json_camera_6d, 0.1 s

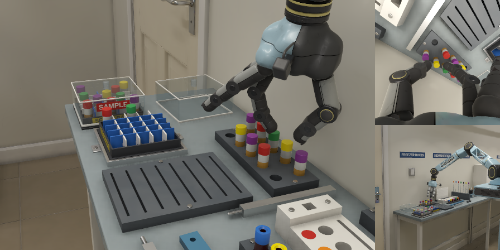R 158 0 677, -3 83 55, -86 -30 42, 27, tips 0 -27 176, 30 124 157, 0 24 178, -30 124 157. Camera 370, 1 -91 -41
{"arm": {"position": [0.158, 0.000, 0.677], "rotation": [-0.518, 0.461, -0.721, -0.855, -0.304, 0.420], "gripper": 0.027, "thumb": [0.000, -0.027, 0.176], "index": [0.030, 0.124, 0.157], "middle": [0.000, 0.024, 0.178], "ring": [-0.030, 0.124, 0.157]}}

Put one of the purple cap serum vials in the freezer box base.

{"arm": {"position": [0.179, 0.016, 0.669], "rotation": [-0.559, 0.449, -0.697, -0.829, -0.313, 0.463], "gripper": 0.028, "thumb": [0.000, -0.026, 0.176], "index": [0.030, 0.124, 0.158], "middle": [0.000, 0.024, 0.178], "ring": [-0.030, 0.125, 0.157]}}
